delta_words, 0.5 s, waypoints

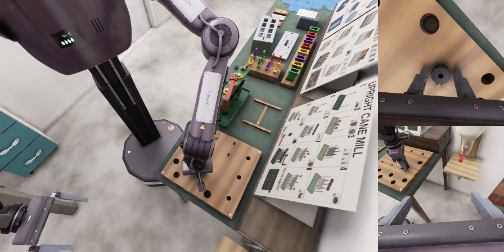R -372 553 26, 82 57 -4, -5 0 -100, 110. L -27 749 211, 0 100 0, -100 0 -9, 46. Base. Camera 766, -8 86 51, 100 9 0

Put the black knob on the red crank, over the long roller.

R near 1 tipaway 0 close 45 L right 1 close 25 B500500500
